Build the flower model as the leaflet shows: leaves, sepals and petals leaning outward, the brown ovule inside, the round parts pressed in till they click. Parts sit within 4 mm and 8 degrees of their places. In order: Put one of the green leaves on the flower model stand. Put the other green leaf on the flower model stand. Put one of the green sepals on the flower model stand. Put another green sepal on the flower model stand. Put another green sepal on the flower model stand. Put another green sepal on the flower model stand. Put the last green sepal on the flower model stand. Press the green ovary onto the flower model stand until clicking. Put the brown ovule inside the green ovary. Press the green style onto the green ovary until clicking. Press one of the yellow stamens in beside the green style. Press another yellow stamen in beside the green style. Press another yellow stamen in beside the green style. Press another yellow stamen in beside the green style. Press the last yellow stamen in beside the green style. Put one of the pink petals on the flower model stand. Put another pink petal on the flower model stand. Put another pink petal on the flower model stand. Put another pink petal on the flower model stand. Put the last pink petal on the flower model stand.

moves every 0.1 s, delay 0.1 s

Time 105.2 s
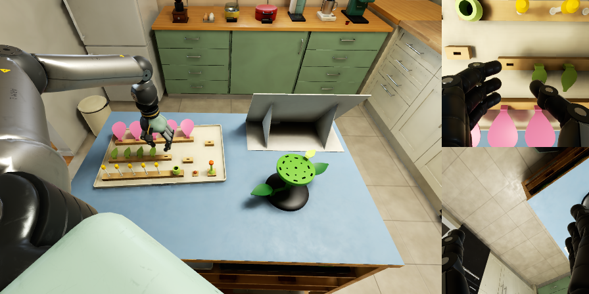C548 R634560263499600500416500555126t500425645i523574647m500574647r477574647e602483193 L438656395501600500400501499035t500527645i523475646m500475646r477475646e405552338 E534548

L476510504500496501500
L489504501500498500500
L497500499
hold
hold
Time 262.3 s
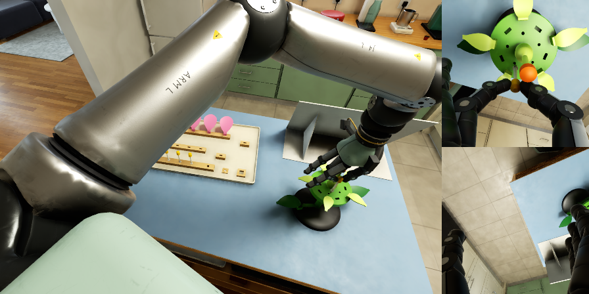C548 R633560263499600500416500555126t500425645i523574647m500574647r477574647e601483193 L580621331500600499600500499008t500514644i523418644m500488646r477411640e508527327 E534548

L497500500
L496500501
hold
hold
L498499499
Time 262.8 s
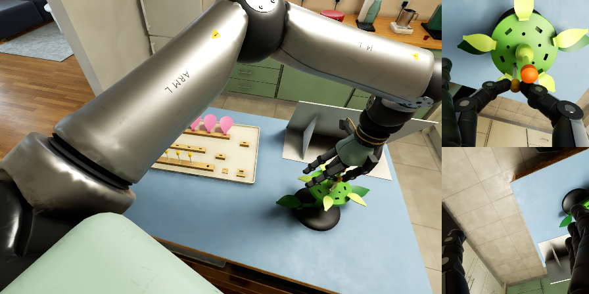C548 R633560263499600500416500555126t500425645i523574647m500574647r477574647e601483193 L579621331500600499600500499008t500514644i523418644m500488646r477411640e508527328 E534548

hold
L498500499
L498502500
L498503500
L498503500
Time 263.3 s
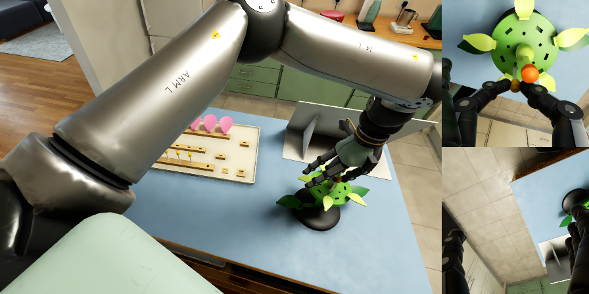C548 R633560263499600500416499555126t500425645i523574647m500574647r477574647e601483193 L579622331500600499600500500008t500514644i523418644m500488646r477411640e508527328 E534548

L498502499
L498502499
L499502499
L499502500
L498502500
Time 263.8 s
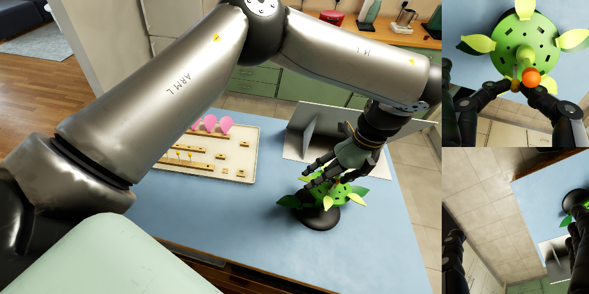C548 R633560263499600500416500555126t500425645i523574647m500574647r477574647e601483193 L579623331500600500600500500008t500514644i523418644m500488646r477411640e508528328 E534548

hold
hold
hold
L498502499t500492497m500511496
L499505499t500490496m500513495
L499506499m500514495
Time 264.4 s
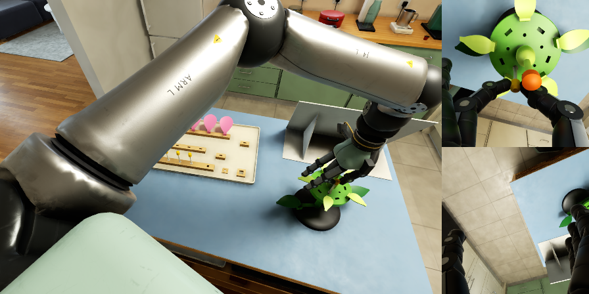C548 R633560263499600500416500555126t500425645i523574647m500574647r477574647e601483193 L579625331500600500600500500008t500514644i523418644m500488646r477411640e508529328 E534548

L498505500m500514494
hold
hold
hold
L498501499t500493497m500512495
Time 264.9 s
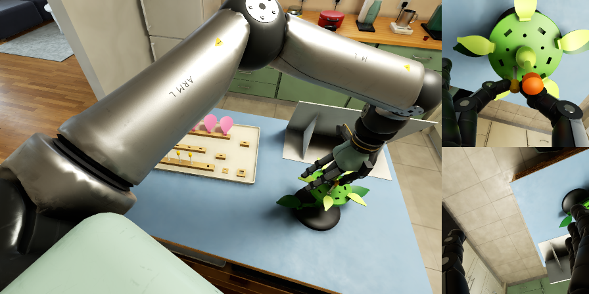C548 R633560263499600500416500555126t500425645i523574647m500574647r477574647e601483193 L580626332500600500600500500007t500513644i523418644m500488646r477411640e509530329 E534548

L498499499t500495498m500509497
L498497500t500497499i500500499m500506498
L498495500t500498499i500498499m500505499r500498499
Li500497498m500504499r500496497
Lt500498499i500494497m500503499r500495496
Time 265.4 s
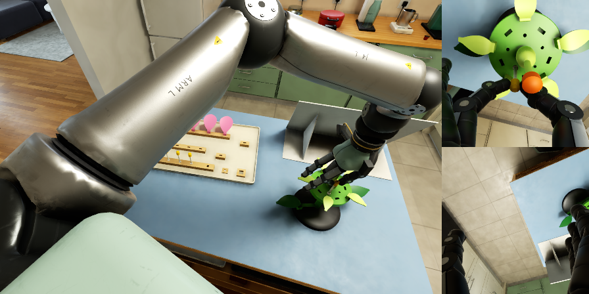C548 R633560263499600500416500555126t500425645i523574647m500574647r477574647e601483193 L579625331500600499600500499009t500514644i523417643m500487647r477410639e508529328 E534548

Lt500499500i500493496m500503499r500494496
Li500492495m500502499r500493495
Lt500499500i500496497r500496497
Lt500499500i500501501m500501500r500501500
Lt500500499i500505503m500499500r500504503
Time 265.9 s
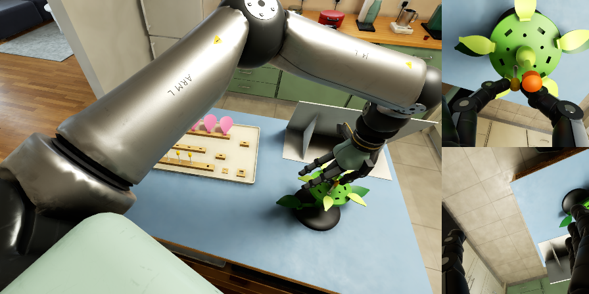C548 R633560263499600500416500555126t500425645i523574647m500574647r477574647e601483193 L579625332500600499600500500011t500515645i523409638m500486647r477406636e508529328 E534548

Lr500504503
Lt500501500m500499500r500504503
L498499499t500502500m500499500r500501501
Lt500504500m500497500
Lt500504500i500497498m500495500r500497498
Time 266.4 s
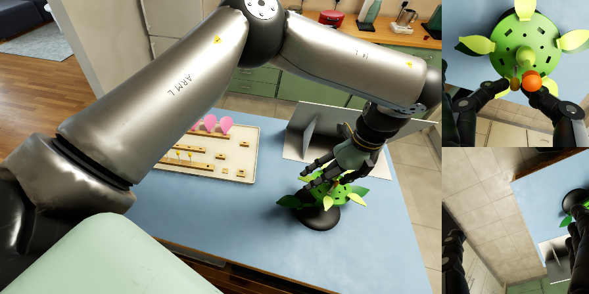C548 R633560263499600500416500555126t500425645i523574647m500574647r477574647e601483193 L579625331500600499600500500013t500516644i523414641m500485647r477410639e508529328 E534548

Lt500504501i500490494m500496500r500493495
Li500487491r500494496
L498497500i500489492r500495496
L498485500i500495496r500495496
L495471501500499499500t500501500i500496497r500493494
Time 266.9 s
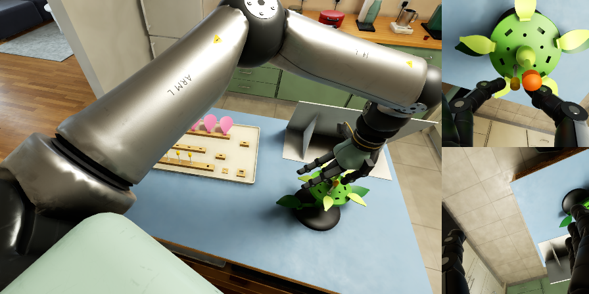C548 R633560263499600500416500555126t500425645i523574647m500574647r477574647e601483193 L579624331500600499600500500022t500520645i523402633m500480647r477404635e508529328 E534548

L479465508500493500500i500497497
L460466516500486500500i500497497e464472514
L445479522500480500500i500496497e451477521
L436493525500477500500i500497497
L435504526500476501500
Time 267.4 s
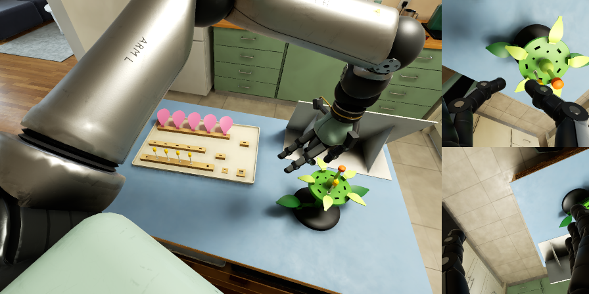C548 R633560263499600500416499555126t500425645i523574647m500574647r477574647e601483193 L561609339501600500597499523023t500521645i523399631m500480647r477398630e492517335 E534548

L436509526500477501500
L437512525500477501500i500499499
L437514525500477500500
L437515524500477500500e446512509
L437516524500477501500e448512505
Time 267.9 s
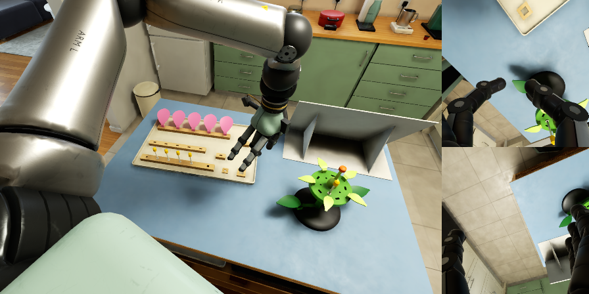C548 R633560263499600500416499555126t500425645i523574647m500574647r477574647e601483193 L527615353501600500578499562023t500521645i523398629m500480647r477398630e459521346 E534548

L438517524500477501500e449515502
L438519525500477501500e450517499
L439519525500478501500e452517495
L439520524500478501500e453518492
L439521524500477500500e457520490
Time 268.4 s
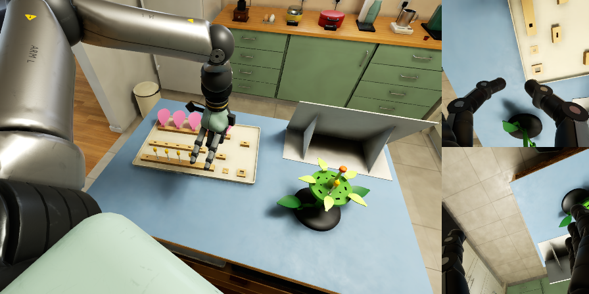C548 R634560263499600500416500555126t500425645i523574647m500574647r477574647e602483193 L494626368500600500545500589023t500521645i523398629m500480647r477398630e430529346 E534548

L440520524500478500500e461522489
L440521523501478501500
L440522523501478501500
L442522524501478501500
L442523523500478501500
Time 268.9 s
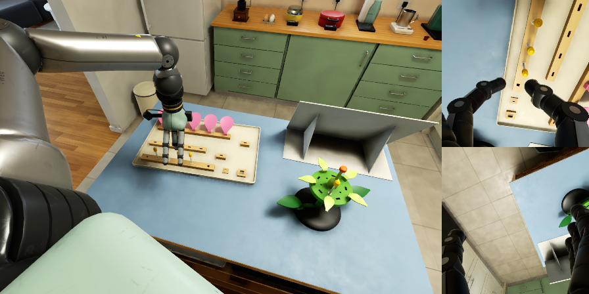C548 R634559263499600500416500555126t500425645i523574647m500574647r477574647e602483193 L462638381501600500504500600023t500521645i523398629m500480647r477398630e408541340 E534548

L447521521500480501500
L454519518501483500500
L466516513501487500500
L477513508501491501500
L489506503501496501500
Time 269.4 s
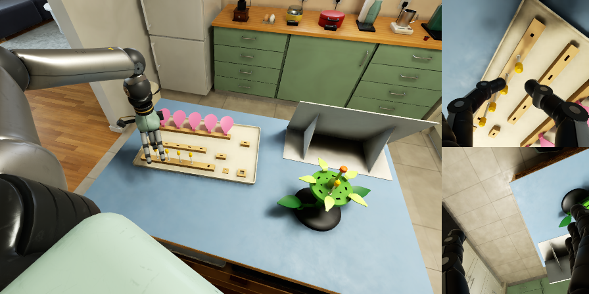C548 R634559263499600500416500555126t500425645i523574647m500574647r477574647e602483193 L437649392501600499472501596023t500521645i523398629m500480647r477398630e401548335 E534548

hold
hold
hold
hold
L500499499
L500502499
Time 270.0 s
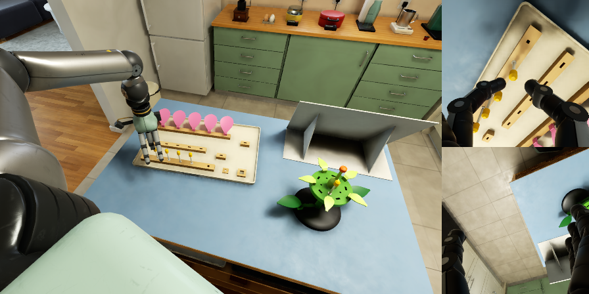C548 R634559263499600500416500555126t500425645i523574647m500574647r477574647e602483193 L435650392500600500470500595023t500521645i523398629m500480647r477398630e400549335 E534548

L500509498
L500513497e503507503
L500513498e502509503
L500510498
L500507498
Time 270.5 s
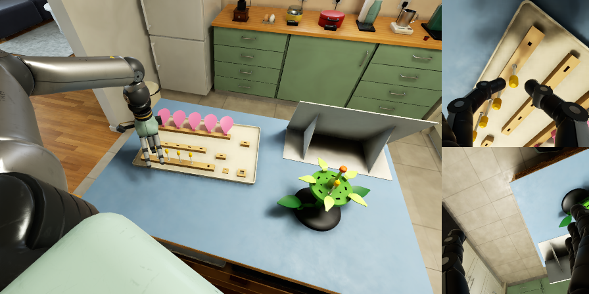C548 R634559263499600500416500555126t500425645i523574647m500574647r477574647e602483193 L435656392500600500470500595023t500521645i523398629m500480647r477398630e401552335 E534548

L500503499
hold
hold
Lt500498500m500503500
Lt500494500m500506500
hold
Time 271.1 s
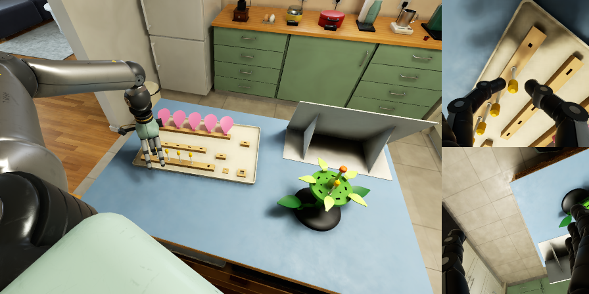C548 R634559263499600500416500555126t500425645i523574647m500574647r477574647e602483193 L435658392500600500470500595022t500521645i523398629m500481647r477398630e401553336 E534548

Lt500494500m500506500
Lt500498499m500503499
Lt500495498i500502502m500508497r500501500
Lt500493497i500506505m500511495r500504504
Lt500495498m500508497r500506505
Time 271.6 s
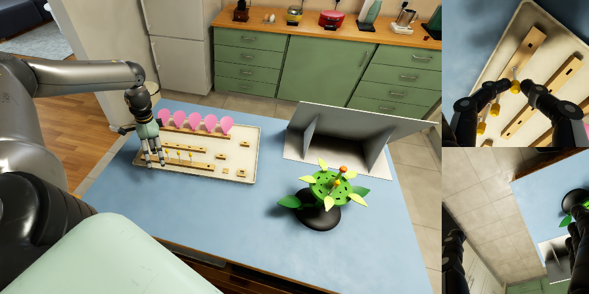C548 R634559263499600500416500555126t500425645i523574647m500574647r477574647e602483193 L435658392500600500470500595010t500515645i523398629m500487647r477399631e401553336 E534548

Lt500495498i500506505r500505504
L500495498i500506505r500505504
L500490498i500507505m500508497r500505503
L501486499i500507505
L501484498t500495498i500506504r500503502
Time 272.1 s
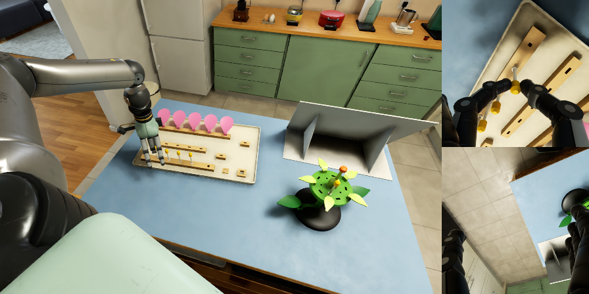C548 R634560263499600500416500555126t500425645i523574647m500574647r477574647e602483193 L435656392500600500470500595008t500514644i523407637m500488646r477408638e401552335 E534548

L500489498t500494498i500506504r500507504
L500495499m500509497
hold
Lr500505502
Lm500510496r500505502
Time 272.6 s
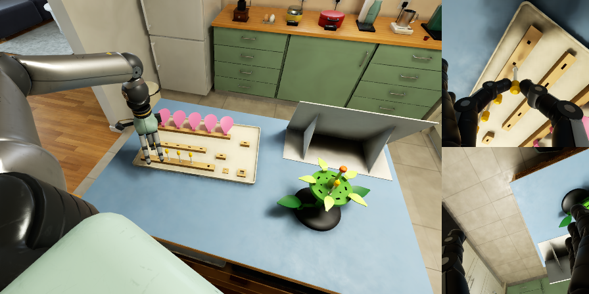C548 R634559263499600500416500555126t500425645i523574647m500574647r477574647e602483193 L436652392500600500470500595008t500514644i523415642m500488646r477416642e400551335 E534548

Lr500505502
L501498498
L502498497t500494498r500502501
Lm500511496
hold
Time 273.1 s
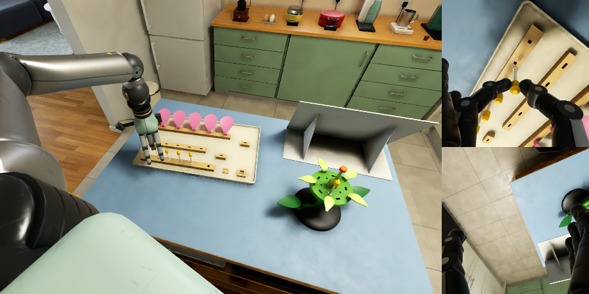C548 R634559263499600500416500555126t500425645i523574647m500574647r477574647e602483193 L436652392500600500470500595008t500514644i523415642m500488646r477422645e400551335 E534548

hold
L505490491500501500500
L512482481500503500500
L523479468500506500500
L533480457500509500500
L541481453500511500500
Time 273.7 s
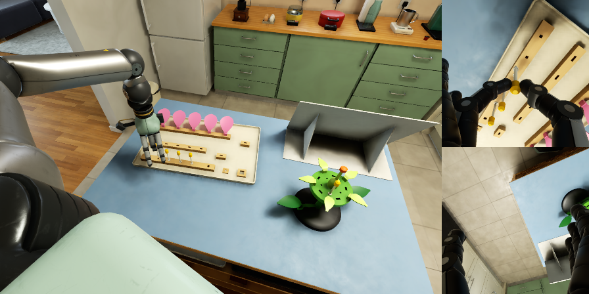C548 R634559263499600500416500555126t500425645i523574647m500574647r477574647e602483193 L441646384500600500475500597008t500514644i523415643m500488647r477422645e396551332 E534548

L546482454499512500500
L549483457499512500500e516489513
L552484461499512500500e525484519
L556483467499513500500e538481525
L558483472499513500500e546476526
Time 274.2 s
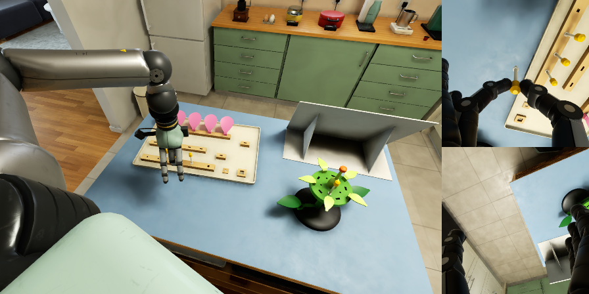C548 R634560264499600500416500555126t500425645i523574647m500574647r477574647e602483193 L466637361500600501496499600008t500514644i523415643m500488647r477422645e401547336 E534548

L561483476499513499500e554473524
L561483481499513499500e559471520
L563483485499513500500e563473517
L562484488499512500500e565477511
L563483489499513499500
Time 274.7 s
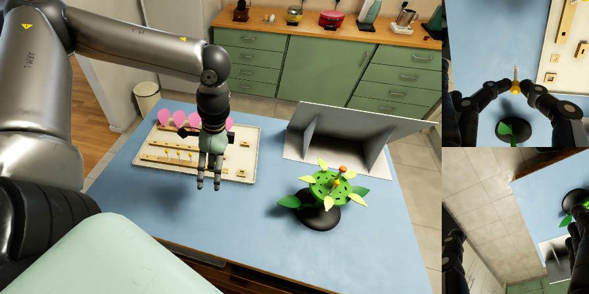C548 R634560263499600500416500555126t500425645i523574647m500574647r477574647e602483193 L499628350499600500521500598008t500514644i523415643m500488647r477422645e431532347 E534548

L564482491500513499500
L563484492500512499500
L563484492500512499500e564481488
L563484492500513500500e565479482
L563484493500513499500e562487479
